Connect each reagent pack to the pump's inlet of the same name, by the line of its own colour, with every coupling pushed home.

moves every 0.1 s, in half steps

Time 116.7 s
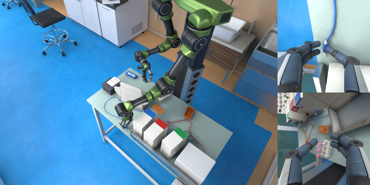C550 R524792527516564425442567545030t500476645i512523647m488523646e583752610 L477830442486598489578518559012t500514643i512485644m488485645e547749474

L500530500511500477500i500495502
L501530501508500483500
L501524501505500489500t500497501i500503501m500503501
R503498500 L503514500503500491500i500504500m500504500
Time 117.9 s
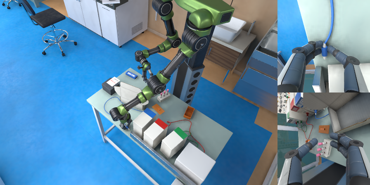C550 R524792528516564425442567545030t500476645i512523647m488523646e583752610 L478834442500600496580502560011t500518645i512491647m488488647e533739467

Lt500478491i500515493m500517493
Lt500471485i500520489m500522489
hold
L501510501496502504500t500474487i500519490
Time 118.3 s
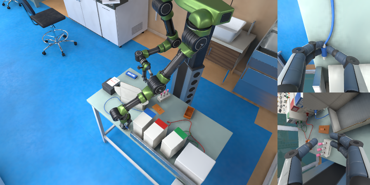C550 R524792528516564425442567545030t500476645i512523647m488523646e583752610 L477834442500600495580503560007t500514644i512492646m488490646e533739467

L501504501493506507500
L500496503486510512500
L497486503479516519500
L497474503474520525500
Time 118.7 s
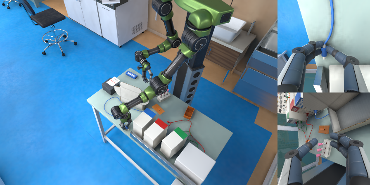C550 R524792527516564425442568545030t500476645i512523647m488523646e583752610 L477834442494599490583511555007t500514644i512492646m488489647e539745471

L499464504470524526500
L499456507470524526500
L499450507470526526500
L496440507471526528500
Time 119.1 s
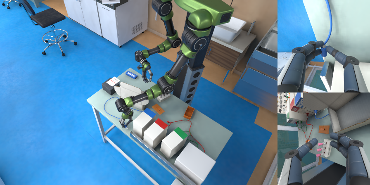C550 R524792527516564425442567545030t500476645i512523647m488523646e583752610 L476827443477594475586532540007t500514644i512492646m488489647e553753479

L495428506472526526500
L497414506472526526500
L500402506471526528500
L511392505470526526500
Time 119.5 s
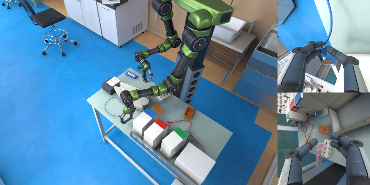C550 R524792527516564425442568545030t500476645i512523647m488523646e583752610 L475814443459585466584549521007t500514644i512492646m488489647e565757485

L523384505470526523500
L544382503469526521500
L564386500471530516500
L586400499472532512500
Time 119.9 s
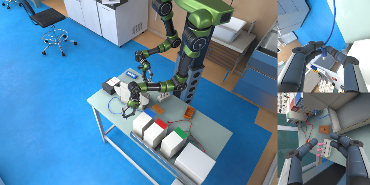C550 R524792527516564425442568545030t500476645i512523647m488523646e583752610 L480795444443572461579561498007t500514644i512492646m488489647e579760490

L602416503475536504500
L614436514477538498500
L621458529477538492500
L623478545476538491500
